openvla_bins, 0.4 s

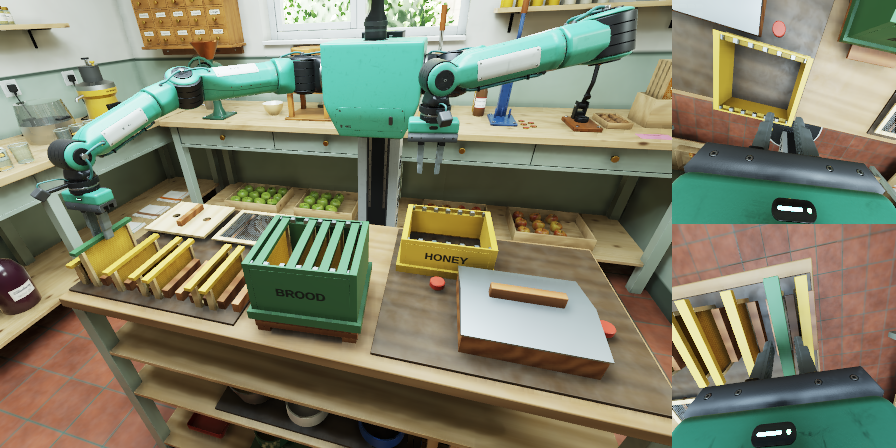R -613 24 878, 2 89 46, -96 -11 25, 30. L 229 -138 830, 4 85 52, -98 -7 19, 30. Camera 587, -4 -85 -52

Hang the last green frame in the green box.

128 128 128 128 127 129 0 128 128 128 128 128 128 69
